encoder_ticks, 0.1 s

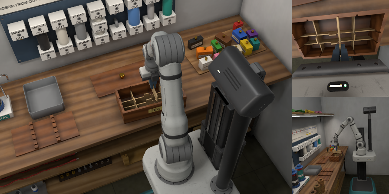R joints 101 15 125 0 40 -6, -15 -401 145, 0 1 -100, -100 9 0, 3. Torso joints 442. Base. Camera 404 638 1463, -21 -59 -78, -92 38 -3
3193,2224,3465,2048,2507,1984,3,442,0,0,2048

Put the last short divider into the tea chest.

3191,2231,3468,2048,2498,1986,0,442,0,0,2048
